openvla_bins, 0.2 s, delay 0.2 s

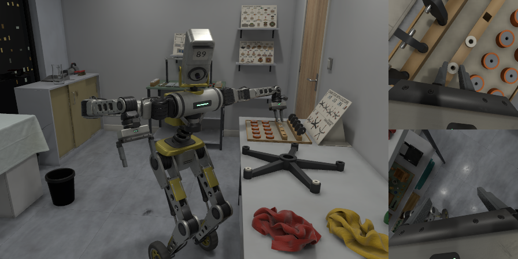R -201 112 1114, 23 97 1, -79 19 -59, 110. L 586 -65 2070, 11 99 -10, -97 8 -25, 26. Base. Camera 634, 0 -95 -31

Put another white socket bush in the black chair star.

128 128 128 128 128 128 255 130 110 108 128 128 128 0 128 128 128
